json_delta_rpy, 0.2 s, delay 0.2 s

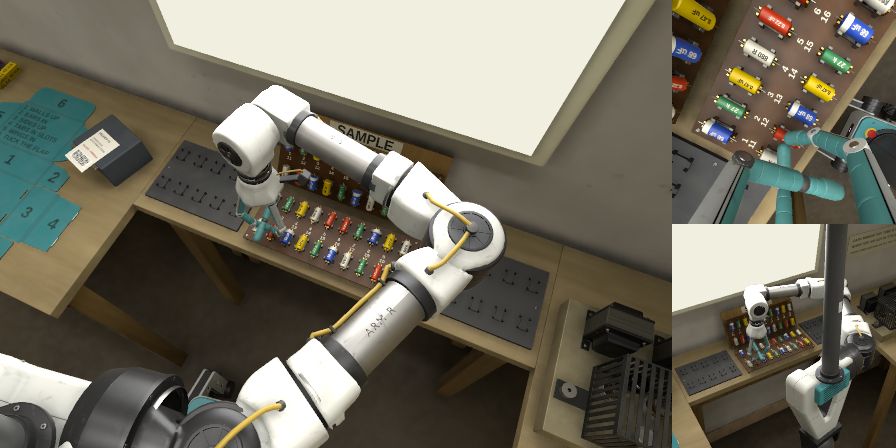R 481 -79 37, 0 1 -100, -99 16 0, 33, tips 0 53 154, 6 4 199, -7 4 199. Base. Camera 95 -334 873, 45 13 -88, 24 -97 -2

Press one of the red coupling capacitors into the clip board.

{"arm": {"position": {"x": -0.3, "y": 0.2, "z": -0.9}, "grip": 0.18, "index": {"index_x": -0.7, "index_y": 0.3, "index_z": 1.6}, "middle": {"middle_x": 1.8, "middle_y": -0.6, "middle_z": 2.3}}}
